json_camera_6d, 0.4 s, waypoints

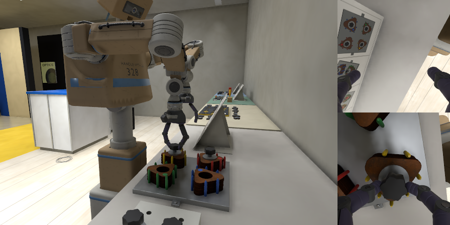R 25 133 773, 0 98 17, -82 -10 57, 32, tips 0 -24 146, 0 24 146. L 87 43 1036, 0 99 16, -99 2 -12, 102, tips 0 60 146, 0 -59 147. Base. Camera 352, 0 -99 -17
{"right": {"position": [0.025, 0.133, 0.773], "rotation": [-0.577, 0.144, -0.804, -0.817, -0.096, 0.569], "gripper": 0.032, "thumb": [0.000, -0.024, 0.146], "index": [0.000, 0.024, 0.146]}, "left": {"position": [0.087, 0.043, 1.036], "rotation": [0.119, 0.163, -0.979, -0.993, 0.022, -0.117], "gripper": 0.102, "thumb": [0.000, 0.060, 0.146], "index": [0.000, -0.059, 0.147]}, "base": [0.000, 0.000, 0.000]}

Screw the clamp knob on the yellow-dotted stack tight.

{"right": {"position": [0.023, 0.132, 0.772], "rotation": [-0.999, 0.011, -0.031, -0.033, -0.168, 0.985], "gripper": 0.017, "thumb": [0.000, -0.002, 0.137], "index": [0.000, -0.009, 0.132]}, "left": {"position": [0.087, 0.043, 1.035], "rotation": [0.119, 0.164, -0.979, -0.993, 0.023, -0.117], "gripper": 0.102, "thumb": [0.000, 0.060, 0.146], "index": [0.000, -0.060, 0.147]}, "base": [0.000, 0.000, 0.000]}
